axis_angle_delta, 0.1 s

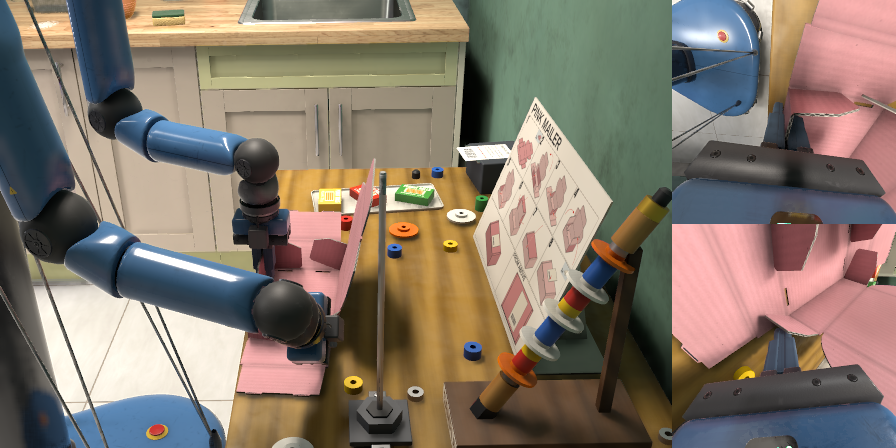R 496 -149 42, 17 68 -71, -1 72 69, 0. L 364 77 15, 0 1 -100, 100 1 0, 7. Base. Camera 600 -1089 753, -8 88 -48, 100 8 -2

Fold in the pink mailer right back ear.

right position: -2.0 1.8 0.6; rotation: -1.00 -0.04 0.00 4.0; gripper: 0.0
left position: 0.0 0.0 -0.4; rotation: -0.56 0.62 0.55 0.6; gripper: 0.0
base: 0.0 0.0 0.0
